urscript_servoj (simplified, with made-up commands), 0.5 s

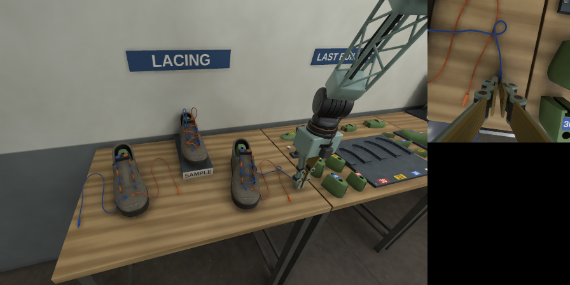R joints 25 46 104 0 29 -26, 732 -326 29, 1 0 -100, 1 -100 0, 5. Torso joints 162. Camera 305 176 585, 79 -25 -56, -28 -96 3
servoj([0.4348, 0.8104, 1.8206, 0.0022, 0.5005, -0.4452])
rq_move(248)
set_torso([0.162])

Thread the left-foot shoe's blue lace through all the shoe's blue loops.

servoj([0.4414, 0.8089, 1.8391, 0.0026, 0.4946, -0.4506])
rq_move(206)
